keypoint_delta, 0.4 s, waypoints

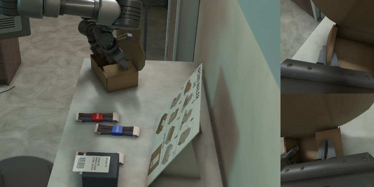R -44 905 1636, 41 85 34, 46 13 -88, 6. L -122 980 1811, 44 88 19, 40 0 -92, 9. Base. Camera 1010, 2 54 84, 100 -3 0

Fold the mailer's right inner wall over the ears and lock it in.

R505500492488501533534502426 L498507499505494512512494495
